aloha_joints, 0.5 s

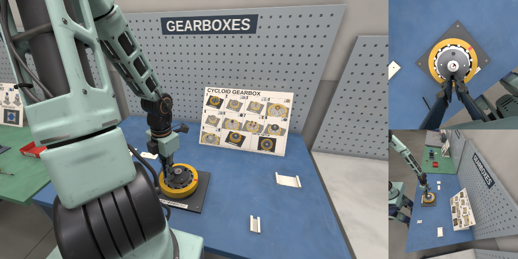R joints -49 25 -37 138 35 26 10, 335 88 99, 0 0 -100, -44 -90 0, 9. Torso joints 442. Base. Camera -72 -148 584, 80 25 -54, 28 -96 -3
[-0.864, 0.430, -0.638, 2.409, 0.604, 0.452, 0.170, 0.06, 0.442, 0.000, 0.000, 0.000]

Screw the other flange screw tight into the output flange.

[-1.102, 0.544, -0.908, 2.389, 0.859, 0.567, 1.049, 0.14, 0.441, 0.000, 0.000, 0.000]
